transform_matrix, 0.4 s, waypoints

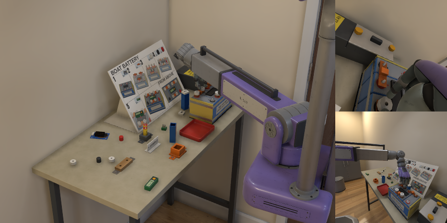R 563 -485 135, 1 0 -100, -49 -87 0, 3, tips 14 31 121, 16 65 122, 7 33 77, -8 29 69, -17 31 62. Base. Camera -220 1504 1245, 37 -78 -50, -90 -44 0
matrix: 0.874 -0.485 0.011 0.563 -0.485 -0.874 -0.003 -0.485 0.011 -0.003 -1.000 0.135; gripper: 0.003; thumb: 0.014 0.031 0.121; index: 0.016 0.065 0.122; middle: 0.007 0.033 0.077; ring: -0.008 0.029 0.069; little: -0.017 0.031 0.062
base: 0.000 0.000 0.000

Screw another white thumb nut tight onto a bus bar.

matrix: 0.207 -0.978 0.004 0.565 -0.978 -0.207 -0.002 -0.486 0.002 -0.003 -1.000 0.135; gripper: 0.000; thumb: 0.016 0.034 0.121; index: 0.016 0.062 0.122; ring: -0.009 0.029 0.069; little: -0.017 0.031 0.063
base: 0.000 0.000 0.001
